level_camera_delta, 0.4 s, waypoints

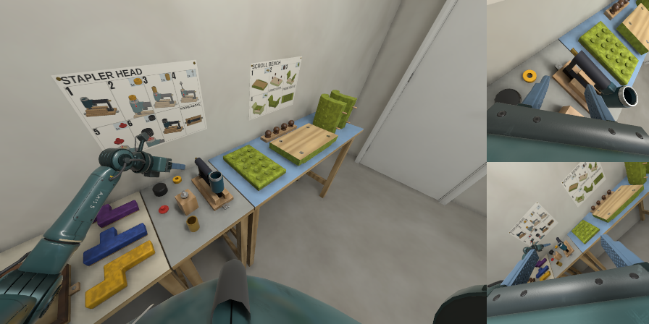R 346 75 75, -41 30 86, 87 41 27, 110. L -268 420 476, 36 68 64, 93 -18 -33, 62. Base. Head -3 40. Camera 591, 0 64 77, 100 0 0

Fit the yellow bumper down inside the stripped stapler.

R500500500 L432617573488463524500
